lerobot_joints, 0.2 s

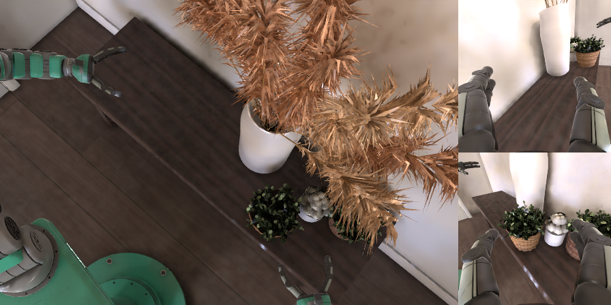R joints 19 23 26 23 47 23 -73, 618 -300 265, 53 80 -29, 84 -54 5, 120, tips 0 -69 146, 12 68 147, -12 68 147. L joints 78 29 -12 15 -99 -31 106, 590 552 284, 71 -70 -7, -69 -67 -27, 126, tips 0 75 145, 12 -74 147, -12 -74 147. Camera 390 -175 1591, 21 21 -96, 75 -66 2
{"right_j1.pos": 18.7, "right_j2.pos": 23.0, "right_j3.pos": 25.7, "right_j4.pos": 22.9, "right_j5.pos": 47.3, "right_j6.pos": 22.6, "right_j7.pos": -72.9, "right_grip.pos": 95, "right_thumb_x.pos": 0.0, "right_thumb_y.pos": -69.3, "right_thumb_z.pos": 146.0, "right_index_x.pos": 11.5, "right_index_y.pos": 68.0, "right_index_z.pos": 147.2, "right_middle_x.pos": -11.5, "right_middle_y.pos": 68.0, "right_middle_z.pos": 147.2, "left_j1.pos": 78.2, "left_j2.pos": 28.8, "left_j3.pos": -11.7, "left_j4.pos": 15.1, "left_j5.pos": -99.4, "left_j6.pos": -30.9, "left_j7.pos": 106.3, "left_grip.pos": 100, "left_thumb_x.pos": 0.0, "left_thumb_y.pos": 75.2, "left_thumb_z.pos": 145.4, "left_index_x.pos": 11.5, "left_index_y.pos": -74.1, "left_index_z.pos": 146.5, "left_middle_x.pos": -11.5, "left_middle_y.pos": -74.1, "left_middle_z.pos": 146.5}

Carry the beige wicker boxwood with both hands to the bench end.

{"right_j1.pos": 18.3, "right_j2.pos": 22.9, "right_j3.pos": 26.2, "right_j4.pos": 23.3, "right_j5.pos": 47.1, "right_j6.pos": 21.8, "right_j7.pos": -74.3, "right_grip.pos": 82, "right_thumb_x.pos": 0.0, "right_thumb_y.pos": -59.3, "right_thumb_z.pos": 145.0, "right_index_x.pos": 11.5, "right_index_y.pos": 58.0, "right_index_z.pos": 146.2, "right_middle_x.pos": -11.5, "right_middle_y.pos": 58.0, "right_middle_z.pos": 146.2, "left_j1.pos": 76.8, "left_j2.pos": 27.4, "left_j3.pos": -13.0, "left_j4.pos": 17.2, "left_j5.pos": -97.2, "left_j6.pos": -29.5, "left_j7.pos": 102.8, "left_grip.pos": 100, "left_thumb_x.pos": 0.0, "left_thumb_y.pos": 75.2, "left_thumb_z.pos": 145.4, "left_index_x.pos": 11.5, "left_index_y.pos": -74.1, "left_index_z.pos": 146.5, "left_middle_x.pos": -11.5, "left_middle_y.pos": -74.1, "left_middle_z.pos": 146.5}
